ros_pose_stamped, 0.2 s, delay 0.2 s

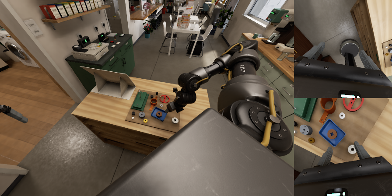R 333 -400 144, 30 -5 -95, -17 -99 0, 68. L 549 315 360, 0 0 -100, 0 -100 0, 110. Head -35 49. Camera 115 -44 714, 53 -37 -76, -57 -82 0
right_pose: {position: {x: 0.3334, y: -0.3999, z: 0.1436}, orientation: {x: 0.984, y: -0.084, z: 0.154, w: 0.014}}
right_gripper: {position: 0.0684}
left_pose: {position: {x: 0.5493, y: 0.3154, z: 0.3601}, orientation: {x: 1.000, y: 0.000, z: -0.001, w: 0.000}}
left_gripper: {position: 0.1100}
head: {pan: -0.603, tilt: 0.863}

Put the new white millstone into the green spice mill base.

right_pose: {position: {x: 0.2967, y: -0.4197, z: 0.1072}, orientation: {x: 0.976, y: 0.007, z: 0.216, w: -0.006}}
left_pose: {position: {x: 0.5486, y: 0.3153, z: 0.3602}, orientation: {x: 1.000, y: 0.000, z: 0.000, w: 0.000}}
